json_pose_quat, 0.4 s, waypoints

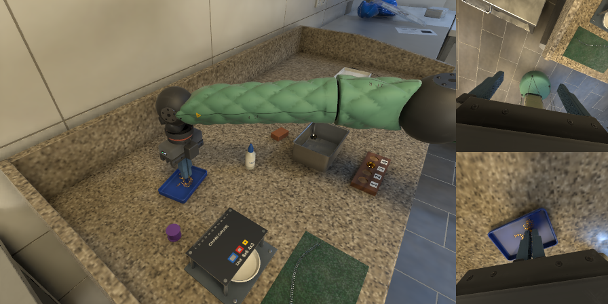R 1092 -250 26, 0 0 -100, -15 -99 0, 4. L 611 196 280, 0 0 -100, 0 -100 0, 110. Camera 735 142 519, 38 -68 -63, -87 -48 -1
{"right": {"position": [1.092, -0.250, 0.026], "rotation": [0.000, -0.997, 0.076, 0.001], "gripper": 0.004}, "left": {"position": [0.611, 0.196, 0.280], "rotation": [0.000, -1.000, 0.000, 0.001], "gripper": 0.110}}

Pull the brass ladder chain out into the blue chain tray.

{"right": {"position": [1.092, -0.251, 0.027], "gripper": 0.020}, "left": {"rotation": [0.001, -1.000, 0.000, 0.001]}}
